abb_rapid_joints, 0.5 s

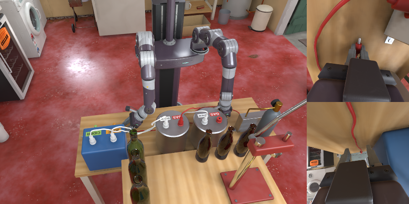R joints 4 60 24 78 -77 47 -24, 472 -373 790, 0 -71 -71, 100 0 0, 52. L joints 6 67 1 96 -27 16 110, 473 262 754, 1 13 -99, 100 2 1, 17. Torso joints 716. Base. Camera 1293 -303 1860, -68 9 -72, 14 99 -1
T_ROB_R: MoveAbsJ [3.6,60.4,24.3,78.2,-76.6,46.6,-24.0], vmax, fine, tool0;
T_ROB_R: g_MoveTo 51.7;
T_ROB_L: MoveAbsJ [6.2,67.3,0.9,96.2,-26.7,16.1,110.4], vmax, fine, tool0;
T_ROB_L: g_MoveTo 16.6;
Set_torso [715.6];
Set_base [0.0,0.0,0.0];

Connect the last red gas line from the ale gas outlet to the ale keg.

T_ROB_R: MoveAbsJ [3.6,60.3,24.3,78.3,-76.6,46.6,-23.9], vmax, fine, tool0;
T_ROB_L: MoveAbsJ [7.5,64.3,0.7,98.4,-25.8,16.7,108.3], vmax, fine, tool0;
T_ROB_L: g_MoveTo 0.5;
Set_base [0.1,0.1,0.0];
